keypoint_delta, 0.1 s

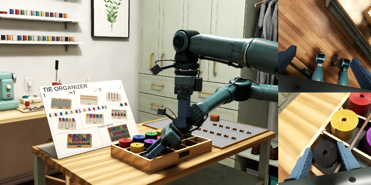R 46 388 1055, -71 70 4, 6 -1 100, 51. L 128 201 833, 0 100 0, 24 0 97, 110. Base. Camera 443, 0 16 99, 100 -2 0

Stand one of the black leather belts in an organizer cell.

R500500500500501504499501495 L500500500 B500500500
